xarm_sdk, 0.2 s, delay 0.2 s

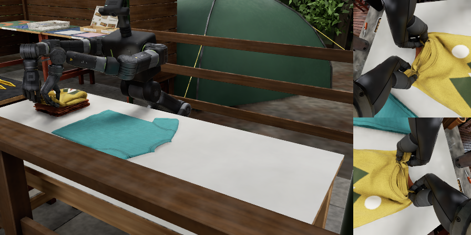R 664 -55 63, -26 -27 -93, 66 65 -38, 0, tips 20 48 121, 20 61 127, 3 54 125, -13 49 122, -28 50 109. L 654 71 62, -30 22 -93, -75 54 37, 0, tips 22 -48 121, 22 -64 128, 5 -49 123, -13 -49 122, -28 -52 109. Base. Camera 1640 1376 600, -78 -51 -36, -56 83 1
right.set_servo_cartesian([663.5, -55.2, 62.7, -158.0, 0.2, 134.7])
right.set_gripper_position(0)
right.move_thumb(20.1, 48.0, 121.1)
right.move_index(20.2, 60.8, 127.1)
right.move_middle(2.6, 54.4, 125.5)
right.move_ring(-12.6, 48.8, 121.7)
right.move_little(-28.0, 50.4, 109.5)
left.set_servo_cartesian([653.9, 70.7, 62.4, 158.1, -0.1, -125.7])
left.set_gripper_position(0)
left.move_thumb(21.8, -48.2, 121.0)
left.move_index(21.6, -64.2, 127.5)
left.move_middle(4.8, -49.1, 122.6)
left.move_ring(-12.5, -49.1, 122.0)
left.move_little(-27.9, -51.5, 109.5)
base.move(0.0, 0.0, 0.0)

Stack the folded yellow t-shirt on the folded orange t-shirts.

right.set_servo_cartesian([663.7, -55.7, 60.7, -158.0, 0.4, 134.7])
right.move_thumb(16.3, 42.9, 122.1)
right.move_index(20.7, 53.8, 124.2)
right.move_middle(4.6, 56.4, 124.5)
right.move_ring(-12.6, 56.8, 121.7)
right.move_little(-28.0, 57.4, 109.5)
left.set_servo_cartesian([654.1, 70.8, 58.2, 158.0, 0.0, -125.7])
left.move_thumb(15.8, -43.2, 122.0)
left.move_index(20.5, -54.2, 124.5)
left.move_middle(3.7, -57.1, 124.6)
left.move_ring(-12.5, -57.1, 122.0)
left.move_little(-27.9, -58.5, 109.5)
base.move(0.0, -0.1, 0.0)
